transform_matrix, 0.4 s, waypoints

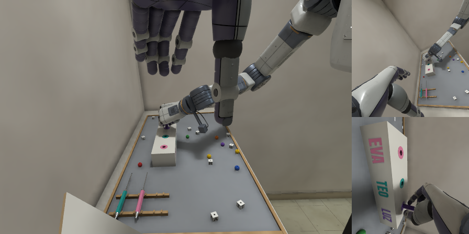R 560 -334 88, 23 -72 -65, 96 30 0, 7, tips 15 31 125, 15 62 126, 7 44 67, -10 42 58, -22 40 53. L 479 151 363, 11 -23 -97, -40 88 -26, 96, tips 15 12 123, 21 -106 124, 4 -106 125, -13 -107 122, -28 -104 102. Base. Camera 493 349 408, 3 -92 -39, -100 -1 -7
right matrix: -0.190 0.955 0.226 0.560 0.626 0.295 -0.722 -0.334 -0.756 0.005 -0.654 0.088; gripper: 0.007; thumb: 0.015 0.031 0.125; index: 0.015 0.062 0.126; middle: 0.007 0.044 0.067; ring: -0.010 0.042 0.058; little: -0.022 0.040 0.053
left matrix: -0.910 -0.399 0.109 0.479 -0.414 0.880 -0.233 0.151 -0.003 -0.257 -0.966 0.363; gripper: 0.096; thumb: 0.015 0.012 0.123; index: 0.021 -0.106 0.124; middle: 0.004 -0.106 0.125; ring: -0.013 -0.107 0.122; little: -0.028 -0.104 0.102
base: 0.000 0.000 0.000

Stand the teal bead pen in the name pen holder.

right matrix: -0.191 0.955 0.226 0.559 0.629 0.296 -0.719 -0.330 -0.754 0.005 -0.657 0.088; gripper: 0.015; thumb: 0.015 0.024 0.124; index: 0.015 0.069 0.125; middle: 0.007 0.043 0.072; ring: -0.011 0.042 0.063; little: -0.021 0.038 0.058
